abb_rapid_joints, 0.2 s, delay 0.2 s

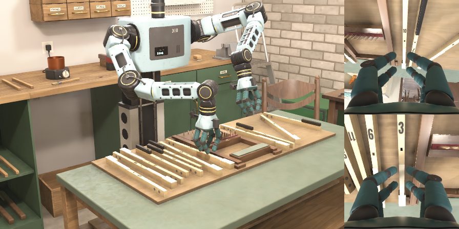R joints 52 20 -50 66 -132 95 120, 561 -164 59, -1 0 -100, -4 100 0, 17, tips 19 -17 131, 19 16 131, -19 16 131, -19 -16 131. L joints -66 145 48 112 -105 47 173, 506 131 140, 37 -9 -93, 0 100 -9, 21, tips 19 19 131, 19 -19 131, -19 -19 131, -19 19 131. Torso joints 767. Base. Camera 1696 -1213 652, -76 59 -29, 62 78 -2
T_ROB_R: MoveAbsJ [52.0,19.7,-50.4,66.1,-131.9,94.7,119.7], vmax, fine, tool0;
T_ROB_R: g_MoveTo 16.6;
T_ROB_R: Set_thumb [18.6,-16.5,131.0];
T_ROB_R: Set_index [18.6,16.3,130.9];
T_ROB_R: Set_middle [-18.6,16.3,130.9];
T_ROB_R: Set_ring [-18.6,-16.3,130.9];
T_ROB_L: MoveAbsJ [-66.2,144.5,47.9,112.1,-105.1,47.0,172.9], vmax, fine, tool0;
T_ROB_L: g_MoveTo 20.9;
T_ROB_L: Set_thumb [18.6,18.6,130.9];
T_ROB_L: Set_index [18.6,-18.6,131.2];
T_ROB_L: Set_middle [-18.6,-18.6,131.2];
T_ROB_L: Set_ring [-18.6,18.6,131.2];
Set_torso [767.0];
Set_base [0.0,0.0,0.0];

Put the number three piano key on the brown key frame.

T_ROB_R: MoveAbsJ [50.7,19.3,-51.1,64.4,-132.8,91.8,119.1], vmax, fine, tool0;
T_ROB_R: g_MoveTo 17.0;
T_ROB_R: Set_thumb [18.6,-16.5,130.8];
T_ROB_R: Set_index [18.6,16.8,131.0];
T_ROB_R: Set_middle [-18.6,16.8,131.0];
T_ROB_R: Set_ring [-18.6,-16.8,131.0];
T_ROB_L: g_MoveTo 21.3;
T_ROB_L: Set_thumb [18.6,18.6,131.1];
T_ROB_L: Set_index [18.6,-18.9,131.3];
T_ROB_L: Set_middle [-18.6,-18.9,131.3];
T_ROB_L: Set_ring [-18.6,18.9,131.3];
Set_base [0.0,0.2,0.0];
